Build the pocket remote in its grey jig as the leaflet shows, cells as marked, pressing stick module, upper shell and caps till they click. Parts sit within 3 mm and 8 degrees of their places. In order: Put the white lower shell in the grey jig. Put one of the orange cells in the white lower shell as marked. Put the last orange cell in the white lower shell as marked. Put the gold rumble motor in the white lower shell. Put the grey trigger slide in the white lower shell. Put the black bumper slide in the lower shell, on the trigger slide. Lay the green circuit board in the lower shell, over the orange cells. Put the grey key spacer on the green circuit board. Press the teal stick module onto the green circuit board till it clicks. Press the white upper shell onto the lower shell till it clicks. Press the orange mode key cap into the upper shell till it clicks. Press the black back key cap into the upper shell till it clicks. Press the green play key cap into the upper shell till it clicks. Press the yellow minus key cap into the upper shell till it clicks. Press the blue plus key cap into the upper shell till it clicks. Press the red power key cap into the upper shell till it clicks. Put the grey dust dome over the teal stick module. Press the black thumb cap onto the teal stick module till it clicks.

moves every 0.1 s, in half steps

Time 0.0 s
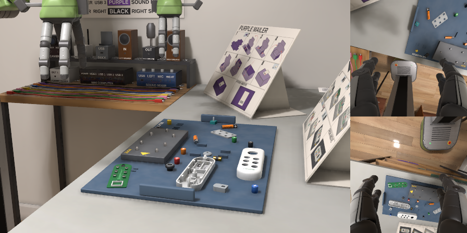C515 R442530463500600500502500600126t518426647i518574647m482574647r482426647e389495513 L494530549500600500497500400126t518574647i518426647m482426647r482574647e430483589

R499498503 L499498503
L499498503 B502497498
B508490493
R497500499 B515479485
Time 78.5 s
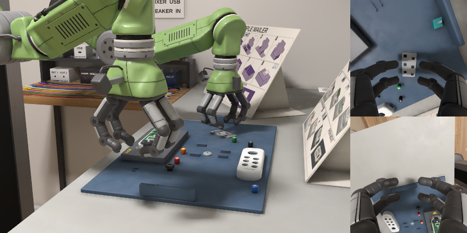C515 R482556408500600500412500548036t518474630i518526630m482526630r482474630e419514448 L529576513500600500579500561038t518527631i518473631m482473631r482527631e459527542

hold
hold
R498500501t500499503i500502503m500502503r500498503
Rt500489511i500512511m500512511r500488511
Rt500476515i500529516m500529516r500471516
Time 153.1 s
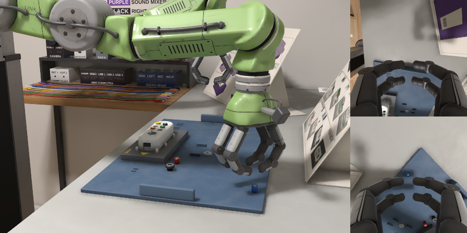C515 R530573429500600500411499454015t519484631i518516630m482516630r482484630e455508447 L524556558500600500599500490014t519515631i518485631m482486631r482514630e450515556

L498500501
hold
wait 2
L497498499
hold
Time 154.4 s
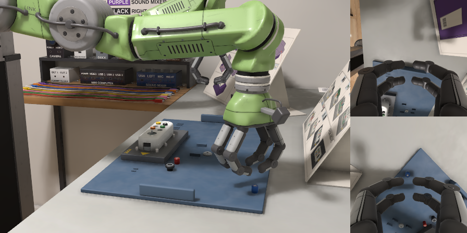C515 R530573428499600500411499454015t519484631i518516630m482516630r482484630e455508447 L524557557500600500599500490014t519515631i518485631m482486631r482514630e450515556

R500510500
R503520501
R503524501
R500522500
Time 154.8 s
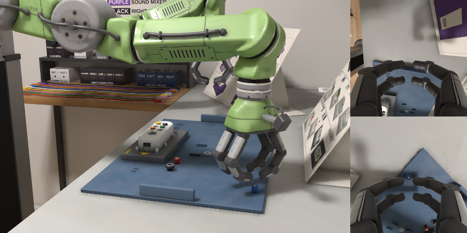C515 R531576428499600500411499454015t519484631i518516630m482516630r482484630e456508447 L524556557500600500599500490014t519515631i518485631m482486631r482514630e450515556

R497512499501500497500
R497504499
R497502499
R498502501
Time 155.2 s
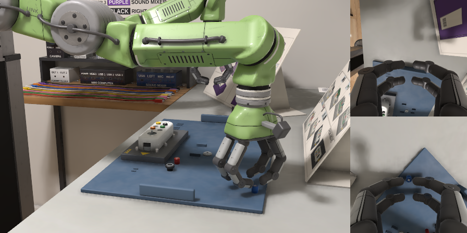C515 R531579428500600500411500454015t519484631i518516630m482516630r482484630e456509447 L524556557500600500599500490014t519515631i518485631m482486631r482514630e450515556

hold
hold
hold
R497500499t500505500i500495500m500495500r500505500
R497502499 L497498499
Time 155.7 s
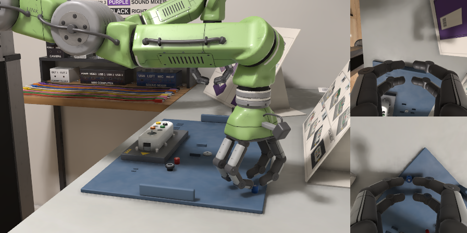C515 R531579428500600500411500454013t519485631i518515630m482515630r482485630e456509447 L524557557500600500599500490014t519515631i518485631m482486631r482514630e450515556

Rt500504500i500495500m500495500r500505500
Rt500503500i500495500m500495500r500505500
Rt500498500i500500501m500495500r500505500
Rm500495500r500505500
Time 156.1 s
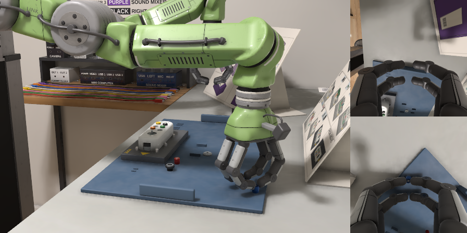C515 R531580428500600500411500454006t519489631i518511631m482508630r482492630e456509447 L524556557500600500599500490014t519515631i518485631m482486631r482514630e450515556

Rt500501499i500498499m500499500r500501500
Rt500505498i500494496m500496497r500504497
Ri500493496m500495496r500505496
Rt500505498m500496497r500504497
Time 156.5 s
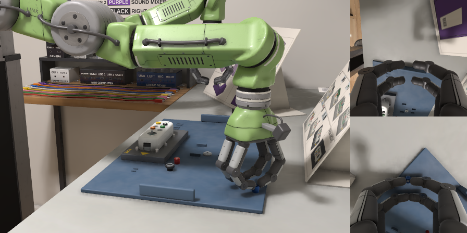C515 R531580428500600500411500454006t519488631i518511631m482506629r482494629e456510447 L524556557500600500599500490014t519515631i518485631m482486631r482514630e450515556

R496494500i500492496m500496497r500504497
R496488502t500506497i500491496m500495497r500505497
R492476511i500491495m500494497r500506497
R482468524500498500500t500507496i500490495m500493497r500507497
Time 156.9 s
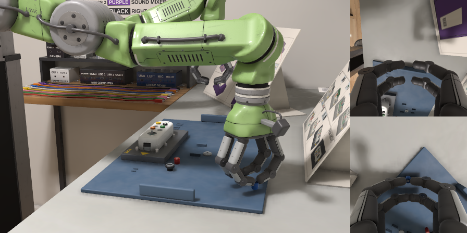C515 R530577429500600500411500454006t519489631i518510631m482506629r482494629e455509447 L524556557500600500599500490014t519515631i518485631m482486631r482514630e450515556

R461468549500494500500t500507495i500489493m500493496r500507496
R444470575500490500500
R431472594501488502500t500508495i500487493m500491495r500509495
R428472602499486503500
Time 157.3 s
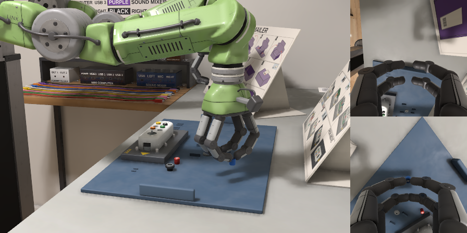C515 R522571441501600500414501449006t519489631i518511631m482506629r482494629e443513454 L524556557500600500599500490014t519515631i518485631m482486631r482514630e450515556

R426476605499486503500
R426480605501488502500
R425482604502488504500
R425482604502486504500
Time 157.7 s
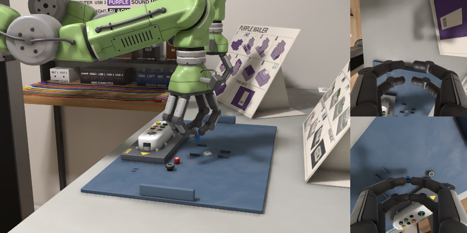C515 R506566463501600499419501441006t519489631i518510632m482506629r482494629e427516462 L524557557500600500599500490014t519515631i518485631m482486631r482514630e450515556

R426486605501486502500
R425488604501486502500
R431494594502488504500
R442500580502490504500
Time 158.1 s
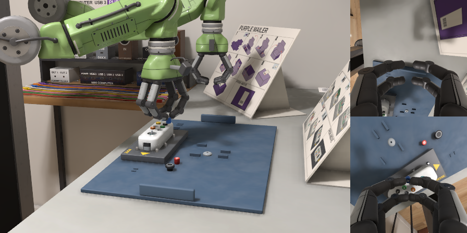C515 R490563485501600499425500433006t519489631i518510632m482506629r482494629e416517466 L524556557500600500599500490014t519515631i518485631m482486631r482514630e450515556

R460508556503492501500
R474514534
R484514518
R492508506501498502500
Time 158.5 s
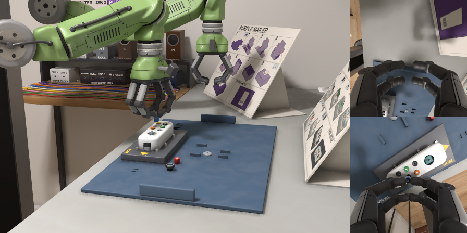C515 R483566496501600500428500430006t519489631i518510632m482506629r482494629e413518467 L524557557500600500599500490014t519515631i518485631m482486631r482514630e450515556

R496502502
hold
hold
R497500499
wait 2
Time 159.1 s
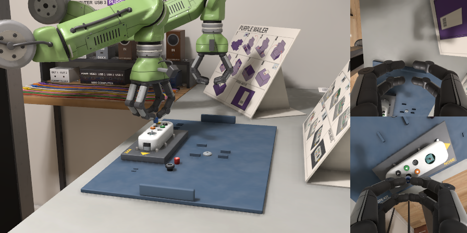C515 R482566497500600500429500430006t519489631i518510632m482506629r482494629e413518467 L524556557500600500599500490014t519515631i518485631m482486631r482514630e450515556

hold
R498506496
R497512495500502500500
R498514496
R499514498
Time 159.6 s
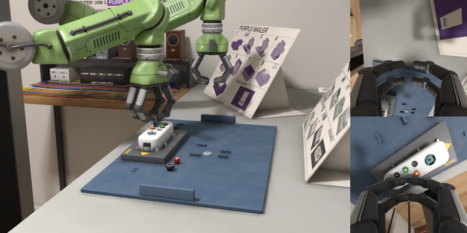C515 R482568496500600500428500430006t519489631i518510632m482506629r482494629e413519467 L524556557500600500599500490014t519515631i518485631m482486631r482514630e450515556

R497512499
R497508499
R497510499
R497512499
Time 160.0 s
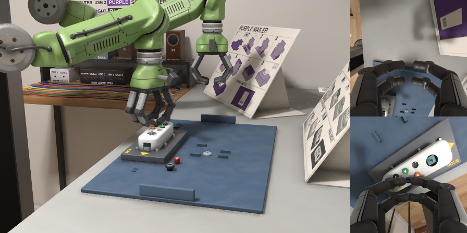C515 R482570496500600500428500430006t519489631i518511631m482506629r482494629e412520467 L524556557500600500599500490014t519515631i518485631m482486631r482514630e450515556

R497516499
R497518499
hold
hold
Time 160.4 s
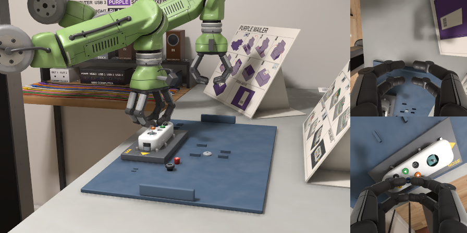C515 R483571496501600500428500430006t519489630i518511630m482506629r482494629e412521467 L524556557500600500599500490014t519515631i518485631m482486631r482514630e450515556

R497508499
R496500497
R497494499
R497490499
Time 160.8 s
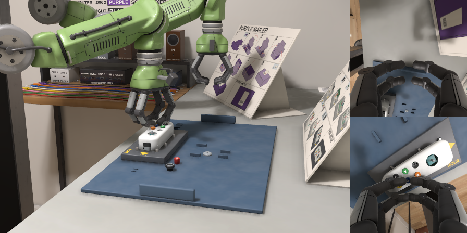C515 R482570496500600500428500430006t519489631i518510631m482506629r482494629e412521467 L524557557500600500599500490014t519515631i518485631m482486631r482514630e450516556

R497490499i500489493m500493495r500507495
hold
hold
Rm500492496r500508496
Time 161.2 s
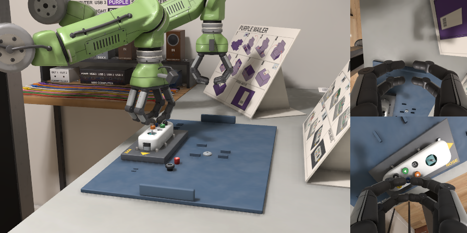C515 R482569496500600500428500430006t519489631i518510632m482506629r482494629e413520467 L524556557500600500599500490014t519515631i518485631m482486631r482514630e450515556

hold
Rt500507496i500490494m500493496r500507496 Lt500501500m500499500r500502500
R497504499t500503498i500496497m500497498r500503498 Li500499500
R497510499t500499500i500501500m500500499r500500499 Lm500499500
Rm500501500r500499500 L494498487500494500500
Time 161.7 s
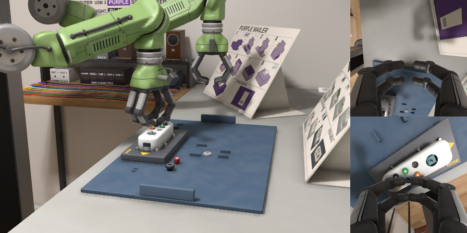C515 R482570496500600500428500430006t519488631i518511631m482506629r482494629e412521467 L524556557500600500599500490015t519515631i518484631m482485631r482516630e450515556

R500496500t500498500i500502500m500502500r500498500 L491498471500484500500
R499488498t500497501i500503501m500502500r500498500 L486500447500470500500e493502485
R499480498t500496500i500504500m500506500r500494500e500496500 L482500423500458500500e487498482
R497476484500506500500t500498500 L476502405500448500500e488502479
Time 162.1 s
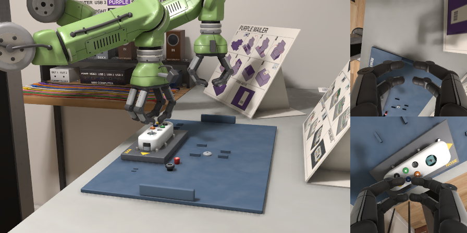C515 R483568496500600500428500430012t519485631i518513631m482509629r482491630e413520467 L522557547500600500599500511015t519516631i518484631m482485631r482516631e448516554

R497474464500514500500m500505501r500495501 L473506395500442500500e492508477
R498472435500526500500t500501500 L473510394500440500500e497510475
R498474410500536500500e480480481 L473514394498440501500e502512475
R498478397500540500500 L475514395498440501500
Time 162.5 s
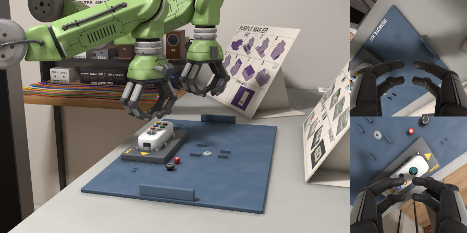C515 R482563483500600501417500444014t519485631i518515631m482514630r482486630e410517464 L516559524500600501585500552015t519516631i518484631m482485631r482516631e447518548

R498482395500542500500 L475516395498440501500
R498484395498542501500i500499499 L475518395498440501500
R498484395498542501500 L475518395497440499500
R499484394498544501500 L475518395497440499500
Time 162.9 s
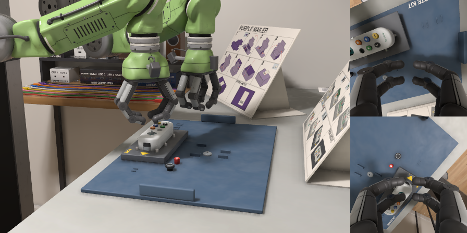C515 R482559463500600501405501469013t519485631i518515631m482514630r482486630e407515461 L512562504500600501559499581015t519516631i518484631m482485631r482516631e449523540

R499486394498544501500 L473518395497440499500
R499488394498542501500 L474520397498440501500
R498488395498542501500 L476522396498442501500
R498488395496542500500 L477524403497444499500
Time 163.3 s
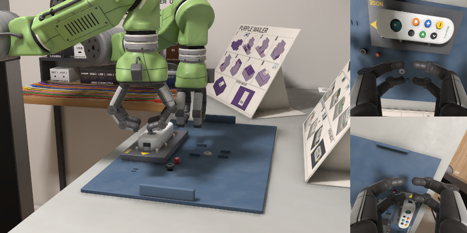C515 R482557440500600502400500500013t519485631i518514630m482514630r482486630e411514457 L507567481500600501518499598015t519516631i518484631m482485631r482516631e453526529

R498492395496542500500 L479522413497450499500
R497494400498542501500 L484518432497460499500
R499496408498538501500 L488516455497472499500
R499500428497530499500 L493512477497486499500
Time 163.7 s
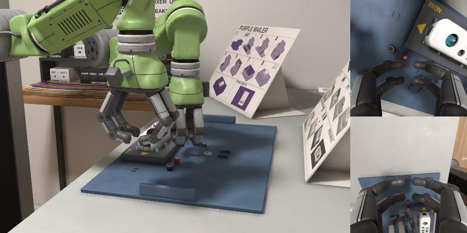C515 R482555415500600501406499534013t519485631i518514630m482514630r482486630e417513451 L502572463500600501483499598015t519516631i518484631m482485631r482516631e455526521

R500502452497522499500 L498506490498494501500
R499502474497512499500
R498502490
R499500498500502500500
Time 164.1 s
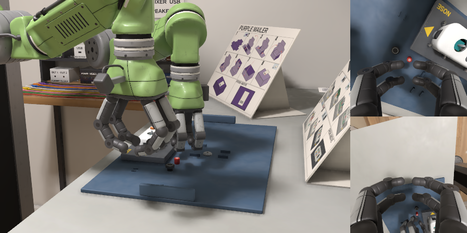C515 R482556408500600500410500544013t519485631i518514630m482514630r482486630e419514448 L502573461500600501480499598015t519516631i518484631m482485631r482516631e455526520

hold
hold
hold
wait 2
R497498504
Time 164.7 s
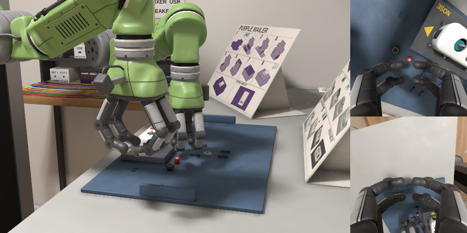C515 R482556408500600501411500545013t519485631i518514630m482514630r482486630e419514448 L502573461500600500480500598015t519516631i518484631m482485631r482516631e455526520

R498498505 L500498504
L501500506
hold
hold
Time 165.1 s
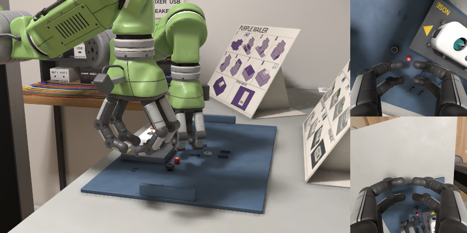C515 R482556408500600501411500545013t519485631i518514630m482514630r482486630e419514448 L502574462500600500480500598015t519516631i518484631m482485631r482516631e455526520

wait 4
L496508502499500498500
L496518502499498498500
L497522504
L499520503
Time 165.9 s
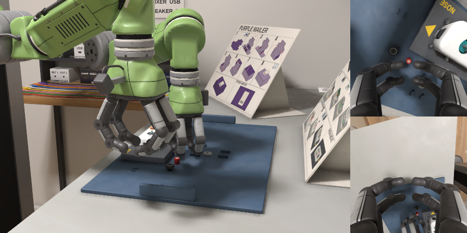C515 R482556408500600501411500545013t519485631i518514630m482514630r482486630e419514448 L502577462500600500479500598015t519516631i518484631m482485631r482516631e454527521

L499512503
hold
L499502503
L499504503
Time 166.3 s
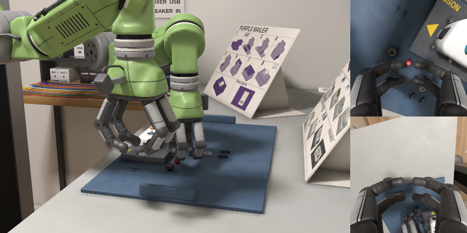C515 R482556408500600501411500545013t519485631i518514630m482514630r482486630e419514448 L502579462500600500479500598015t519516631i518484631m482485631r482516631e454528521

hold
hold
hold
L498500501t500494500i500505500m500505500r500495500
hold
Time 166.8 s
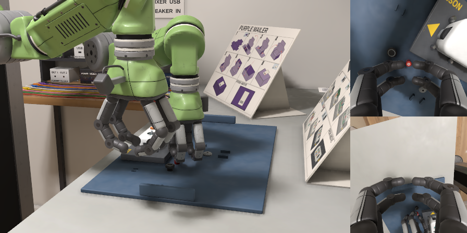C515 R482556408500600501411500545013t519485631i518514630m482514630r482486630e419514448 L502579462500600500479500598013t519514631i518485631m482485631r482515631e454528521

Li500505500m500505500r500495500
Lt500496500i500505500m500505500r500495500
Lt500501499i500501499m500505500r500495500
L501500502m500505500r500495500
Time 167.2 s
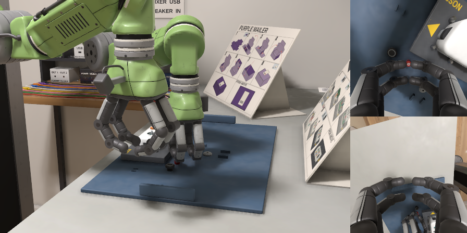C515 R482556408500600501411500545013t519485631i518514630m482514630r482486630e419514448 L502579461500600500479500598006t519510632i518488632m482492631r482508631e454528521

Lt500499498i500503498m500501499r500499499
Lt500495498i500507497m500504497r500496497
Lt500493496i500511494m500508494r500492494
Lt499491495i500513493m500510493r500490494
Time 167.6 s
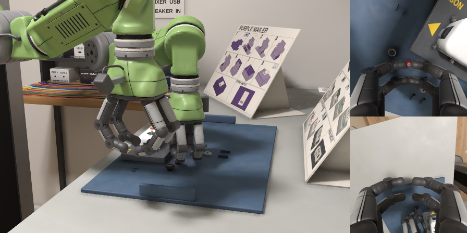C515 R482556408500600501411500545013t519485631i518514630m482514630r482486630e419514448 L502580461500600500479500598006t519511631i518489631m482494630r482506629e454528521

L497494504
L497486504500502500500
L496474506500510500500
L492464511500524500500
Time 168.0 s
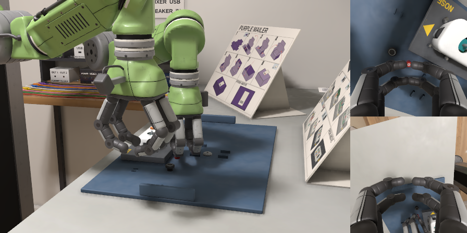C515 R482556408500600501411500545013t519485631i518514630m482514630r482486630e419514448 L502577462500600500482500598006t518511631i518489631m482494629r482506629e454527521

L485458520500548500500
L479456530500568500500
L477460535500576500500
L476464533500580500500
